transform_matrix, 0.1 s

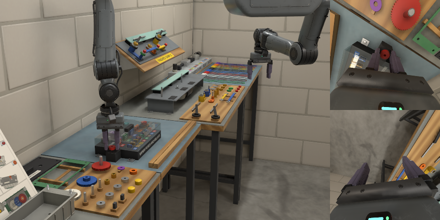R 504 -218 175, 0 0 -100, 0 100 0, 94. L -8 586 58, -1 -1 -100, 18 98 -1, 30. Base. Camera -1393 677 610, 94 -20 -29, -21 -98 0
right matrix: -1.000 0.000 0.000 0.504 0.000 1.000 0.000 -0.218 0.000 0.000 -1.000 0.175; gripper: 0.094
left matrix: -0.984 0.180 -0.007 -0.008 0.180 0.984 -0.013 0.586 0.004 -0.014 -1.000 0.058; gripper: 0.030
base: 0.000 0.000 0.000

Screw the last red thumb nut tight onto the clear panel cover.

left matrix: -0.956 -0.294 0.001 -0.008 -0.294 0.956 -0.014 0.586 0.004 -0.014 -1.000 0.058
